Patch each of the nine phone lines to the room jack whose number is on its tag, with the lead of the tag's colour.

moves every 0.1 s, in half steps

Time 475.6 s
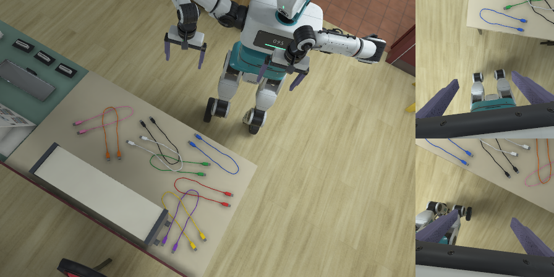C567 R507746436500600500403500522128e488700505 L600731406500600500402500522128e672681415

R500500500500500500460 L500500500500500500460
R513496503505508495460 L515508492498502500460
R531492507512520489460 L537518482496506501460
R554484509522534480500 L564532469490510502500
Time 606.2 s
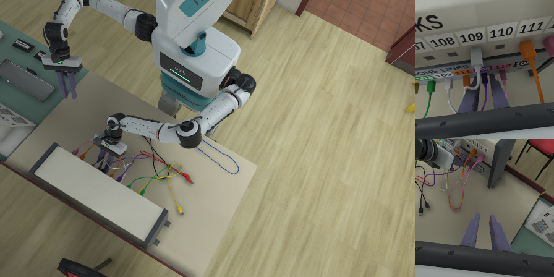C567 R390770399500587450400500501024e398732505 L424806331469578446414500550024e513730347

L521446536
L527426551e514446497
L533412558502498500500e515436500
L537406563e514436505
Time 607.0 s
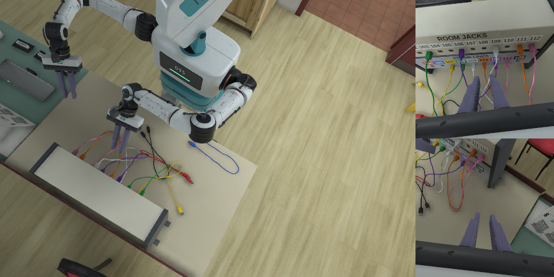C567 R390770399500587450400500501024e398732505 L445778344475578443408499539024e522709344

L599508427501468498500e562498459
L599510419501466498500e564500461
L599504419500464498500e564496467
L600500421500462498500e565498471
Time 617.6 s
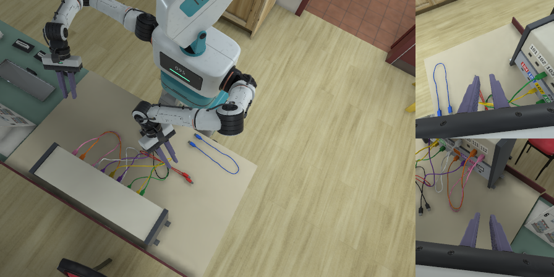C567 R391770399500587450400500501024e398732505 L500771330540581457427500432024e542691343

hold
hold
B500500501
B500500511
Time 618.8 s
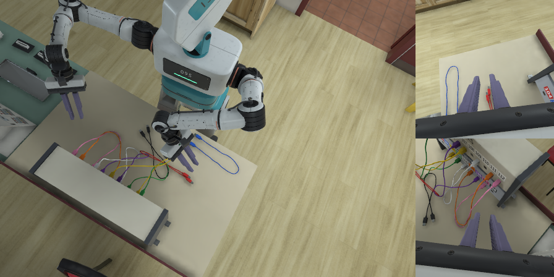C567 R401770377508587451401500484024e389732482 L521771327547581465440500420024e559691348

L500500500
hold
hold
hold
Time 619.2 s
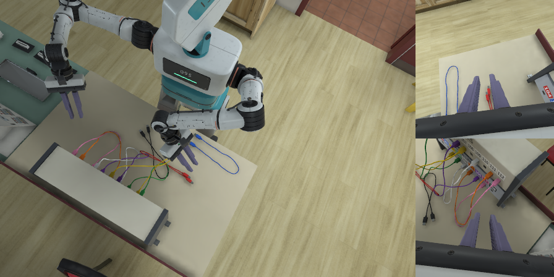C567 R401770377508587451401500484024e390732482 L520771327547581465440500420024e559691348

L500524500
L500552500
L500580500
L500596500
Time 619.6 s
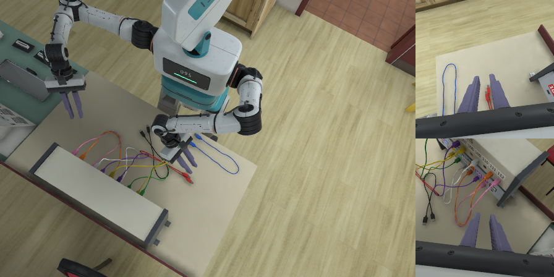C567 R401770377508587451401500484024e390732482 L520781327548580465440500420024e556696345

L500608500e470552481
L500612500500500502500e469556483
L500608500e471558485
L500600500e474558486
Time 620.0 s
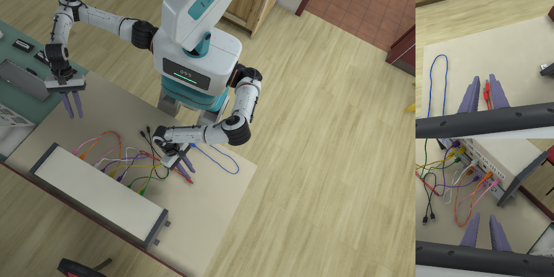C567 R401770377508587451401500484024e390732482 L521805327548581465441500420024e550708341

L498578500
L500554500e493544489
L500528500
hold
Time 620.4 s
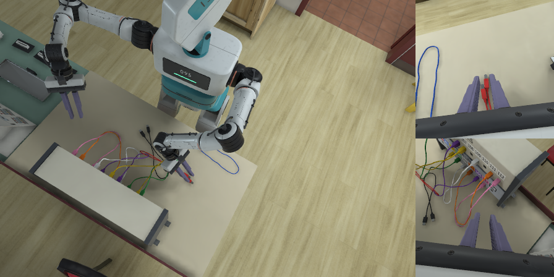C567 R401770377508587451401500484024e390732482 L521818327548581465441500420024e547717339

hold
hold
L500500500
L501502498500500500497
L512516489e516520490
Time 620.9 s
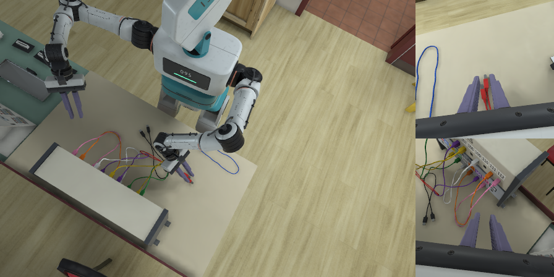C567 R400770377508587451401500484024e390732482 L521818327547581465440500420024e547717339

L524530480e529538482
L520540482e529548482
L508542492e515552488
L495532503e497536497
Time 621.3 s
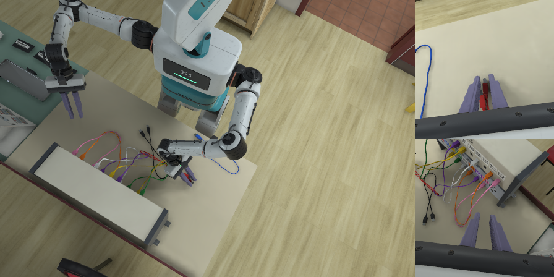C567 R401770377508587451401500484024e390732482 L524826324548581465441500420021e552727336

L485518512e486518503
Re500500500 L479508516
L479504516
L488502509
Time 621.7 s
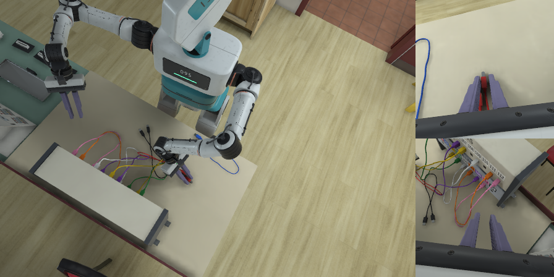C567 R401770377508587451401500484024e390732482 L520828327547581465440500420021e548730337

hold
hold
L500500500500500500479
hold
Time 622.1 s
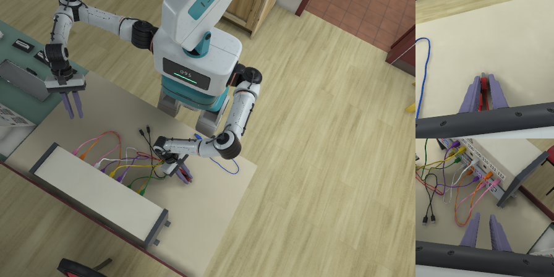C567 R401770377508587451401500484024e390732482 L520828327547581465440500420021e548730337

hold
hold
hold
hold
hold
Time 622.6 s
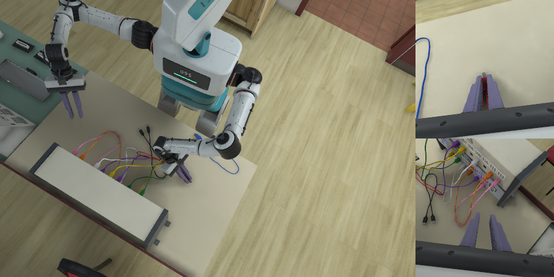C567 R401770377508587451401500484024e390732482 L520828327547581465440500420012e548730337

hold
L500500500500500500512
hold
hold
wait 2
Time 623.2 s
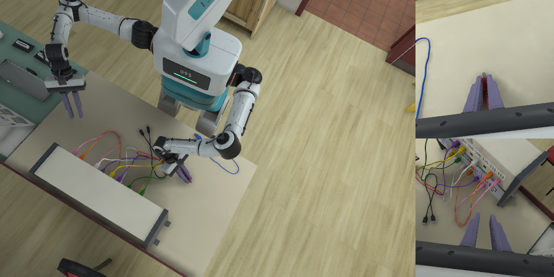C567 R401770377508587451401500484024e390732482 L520828327547581465440500420012e548730337

hold
hold
hold
hold
hold
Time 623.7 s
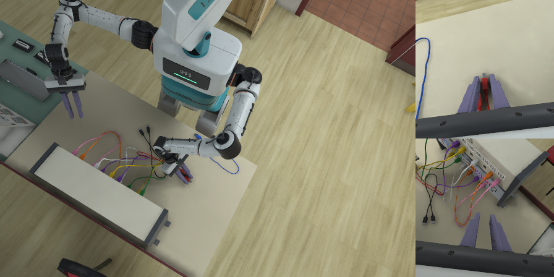C567 R401770377508587451401500484024e390732482 L520828327547581465440500420024e548730337

L493502506500500500497
L486502512
hold
hold
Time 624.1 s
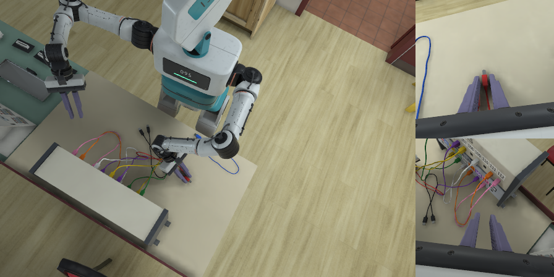C567 R401770377508587451401500484024e390732482 L518828328548580465440500420021e546731338

hold
L498502500500498502479
hold
hold
hold
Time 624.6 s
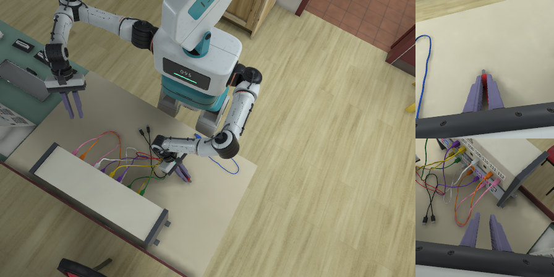C567 R401770377508587451401500484024e390732482 L518828329548581465441500419012e546731338

hold
hold
L498476499
L495446495499504502500
L493418489490512509500
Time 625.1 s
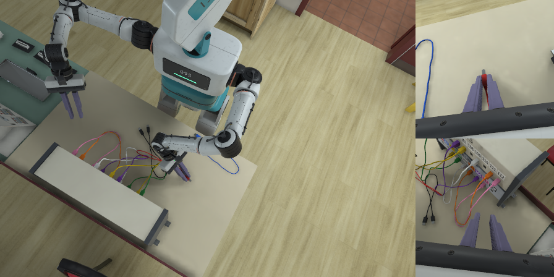C567 R400770377508587451401500484024e390732482 L517820328545581463439498421012e548727337

L490402486482524517500
L482400480472538528500
L478408477466546537500e589448494
L469416475468550545500e622500484
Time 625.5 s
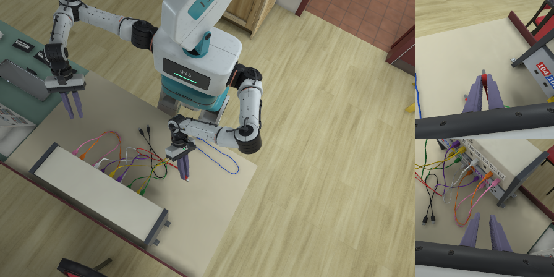C567 R400770377509587451401500484024e390732482 L513800324510577437423466446012e562712337

L464422472471552549500e650546482
L459428469476552552500e670572496
L457430468479552555500e677564523
L456432466485552555500e674550551
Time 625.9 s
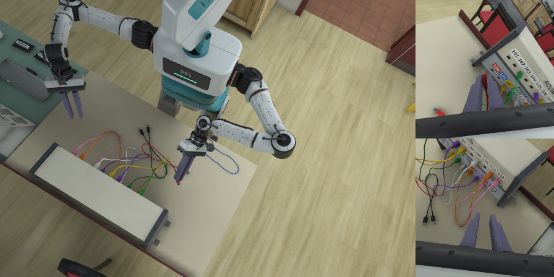C567 R401770377509587451401500484024e390732482 L504784317457559432431430483012e597723337

L453438471491554556500e658568569
L455444468497552554500e627574569
L460452465501548551500e581566560
L459468461505548550500e539560533
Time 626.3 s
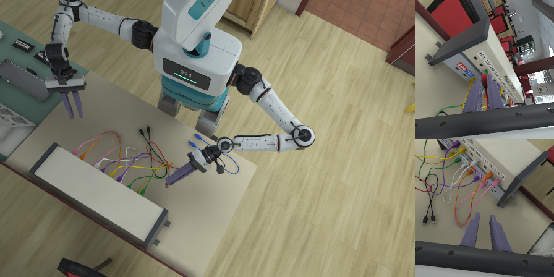C567 R401770377508587451401500484024e390732482 L494771311417533455461408505012e623736350

L458488457510548549500e500562506
L463518462514546548500e470572487
L474550471518540545500e449584480
L486580487517532533500e444580481
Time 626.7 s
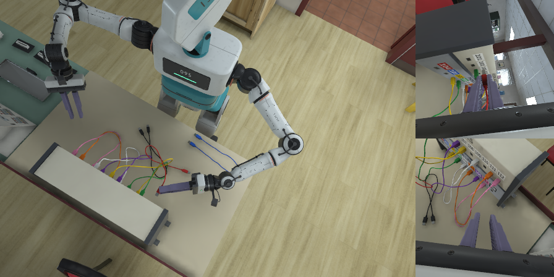C567 R400770377508587451401500484024e390732482 L487778304401505488495400502012e618751348

L494580493509516518500e456562490
L495572497
L498568499
L497568497
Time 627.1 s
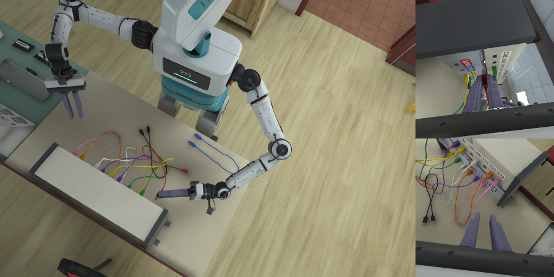C567 R401770377508587451401500484024e390732482 L487794303400500492500400500012e611762347

L497570497
L497566497
L499558496
L500544498
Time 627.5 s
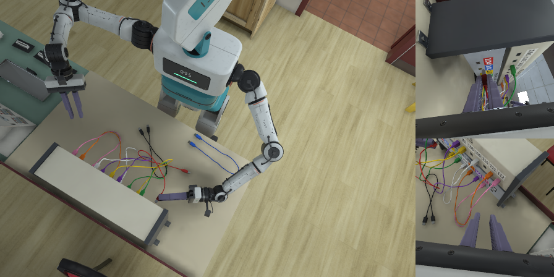C567 R401770377508587451401500484024e390732482 L486807302400500492500400500012e605769348

L500522500
hold
hold
L500500500
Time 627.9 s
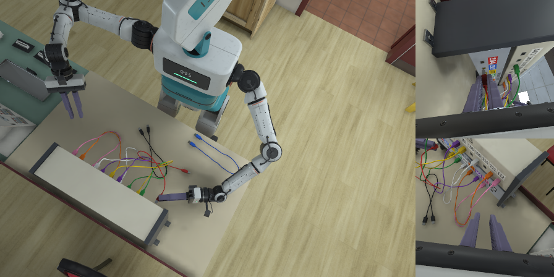C567 R401770377508587451401500484024e390732482 L486809302400500492500400500012e604771348

hold
hold
L494500485
L487500474
L485500475
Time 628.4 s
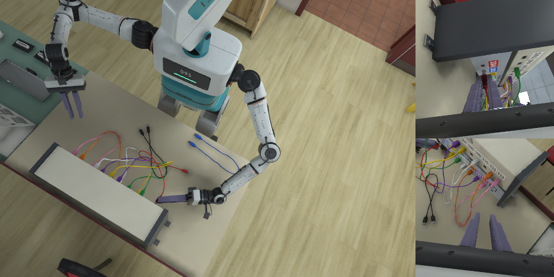C567 R401770377508587451401500484024e390732482 L485809299400500492500400500012e601771347

L489500482
L492500485
L492500485500498500500
L492500484
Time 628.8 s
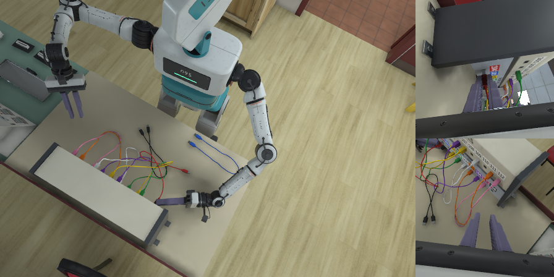C567 R401770377508587451401500484024e390732482 L483809297400500493500400500012e598771346

hold
hold
L499498494
L503498503
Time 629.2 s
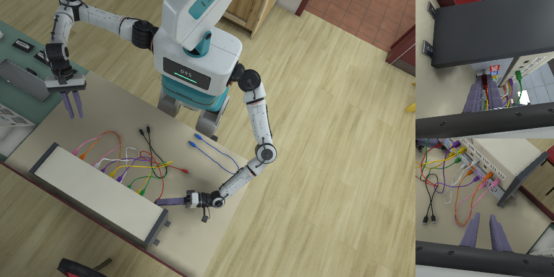C567 R401770377508587451401500484024e390732482 L483809297400500493500400500012e598771346

L509498512
L513500519
L508500515
hold
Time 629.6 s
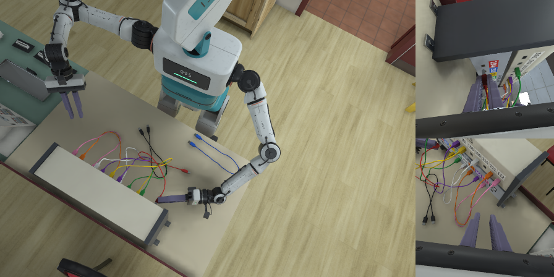C567 R401770377508587451401500484024e390732482 L485809300400500491500400500012e602771347

hold
L497500495500504500500
L495500489500508500500
L496500491
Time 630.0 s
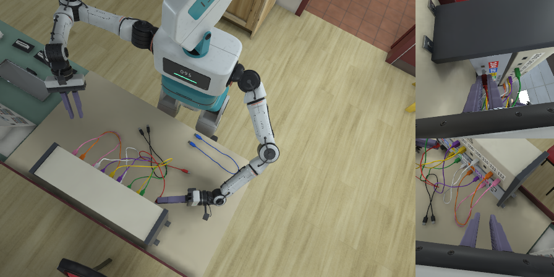C567 R401770377508587451401500484024e390732482 L485809299400500494500400500012e600770346

hold
L500500500
hold
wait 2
L497500495
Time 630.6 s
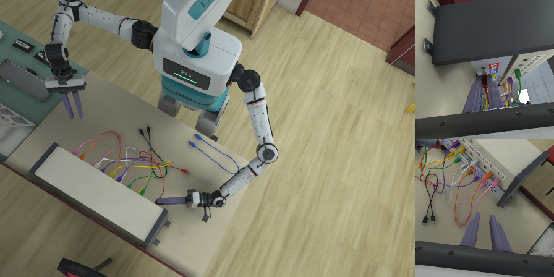C567 R401770377508587451401500484024e390732482 L484809299400500495500400500012e599770346

L493500489
L493500487
L495502489
hold
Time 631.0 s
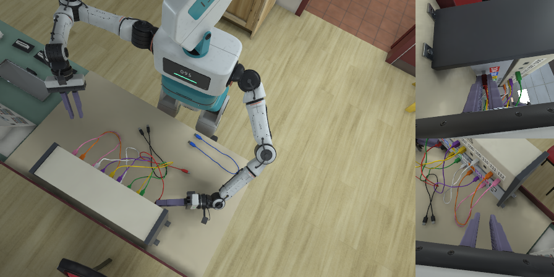C567 R401770377508587451401500484024e390732482 L484809296400500495500400500012e597770345

hold
hold
L491500490
L487500481
L484500479500498500500
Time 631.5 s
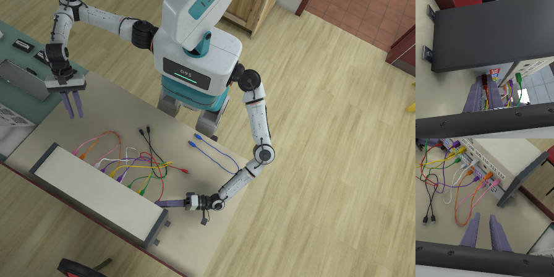C567 R401770377508587451401500484024e390732482 L483809295400500496500400500012e595770344

L483500475
L481500476502492500500
L484500479501488498500
R495504497 L489500488501492498500
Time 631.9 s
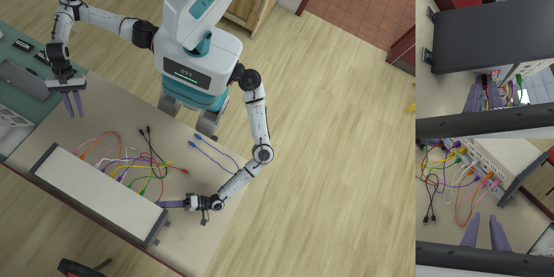C567 R401770377508587451401500484024e390732482 L482809294400500494500400500012e595771345

R498502499 L502500501500502500500
L503500503
hold
L501500504
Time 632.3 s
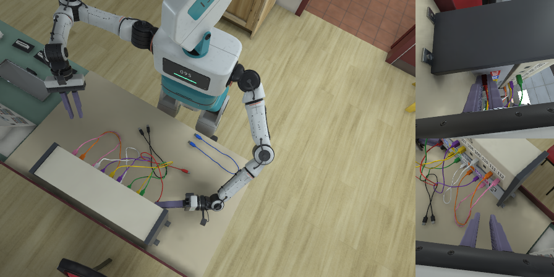C567 R400770377508587451401500484024e390732482 L482809294400500494500400500012e595771344

hold
L501500504500502500512
hold
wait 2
R504502499 L504498501
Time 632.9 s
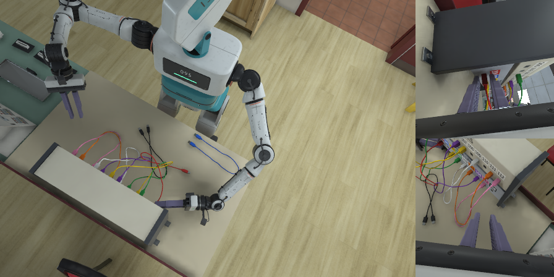C567 R401770377508587451401500484024e390732482 L483809295400500495500400500024e595771345

R524508490500496500500 L521488501
R551516481500490500500 L542476502
R579524472498484500500 L565458502
R600530464498478499500 L573438502
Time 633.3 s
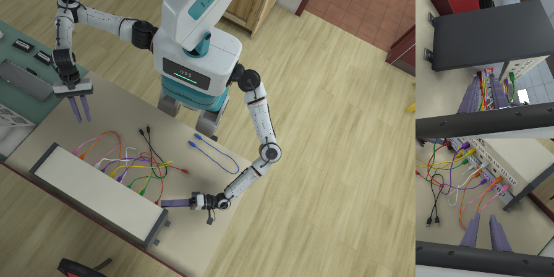C567 R411774373512586451403500477024e388731478 L491804295400500495500400500024e604766346

R612534461498474499500 L559420504500500500500
R616536460496472499500 L536404503
R616536460496468499500e494486419 L517396502
R616536460497466497500e496488412 L506402500
